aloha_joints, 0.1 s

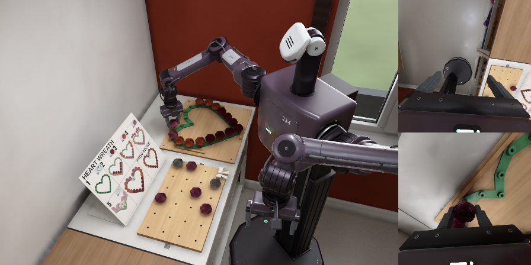R joints 87 101 -116 81 -62 5 -16, 260 -639 62, -1 0 -100, -100 5 1, 49. L joints 165 50 -141 125 -79 42 -165, 371 256 385, 0 0 -100, 72 -70 0, 110. Torso joints 802. Base. Camera 768 614 1213, -34 -65 -67, -87 50 -4
[2.884, 0.866, -2.459, 2.188, -1.370, 0.728, -2.881, 1.00, 1.524, 1.758, -2.017, 1.417, -1.089, 0.081, -0.272, 0.44, 0.802, 0.000, 0.000, 0.000]

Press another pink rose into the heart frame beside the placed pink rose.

[2.885, 0.867, -2.460, 2.189, -1.371, 0.728, -2.882, 1.00, 1.495, 1.724, -2.070, 1.398, -1.006, 0.104, -0.250, 0.31, 0.802, 0.000, 0.000, 0.000]
